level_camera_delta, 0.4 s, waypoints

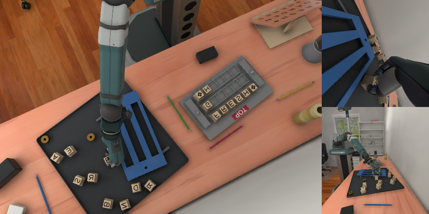R -195 1062 67, -43 88 -22, 38 -4 -92, 13, tips 15 27 124, 15 66 125, 6 44 73. Base. Camera 1849, 0 97 24, 100 0 0

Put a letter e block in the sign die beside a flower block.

R499500499508544458498t500501500i500499500m500500500 B500500500
